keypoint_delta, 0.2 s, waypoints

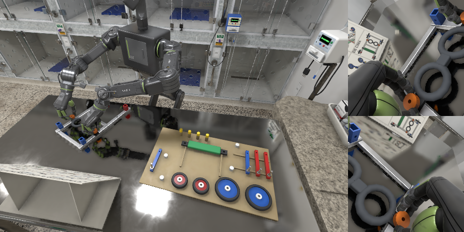R -563 680 710, 3 100 -1, -39 0 -92, 19, tips 15 26 124, 24 60 126, 6 61 126, -10 43 56, -22 42 50. L -402 679 607, 0 100 -5, 84 3 54, 18, tips 16 -28 124, 24 -63 125, 6 -60 125, -10 -43 56, -22 -42 51. Base. Camera 725, 1 69 73, 100 -1 0

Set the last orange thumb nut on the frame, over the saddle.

R500501500499500482498500516t503518495i498490497m500493497r500500500l500500500 L503501497487500489506500518t501483495i498512496m500506497r500500500l500500500 B500500500
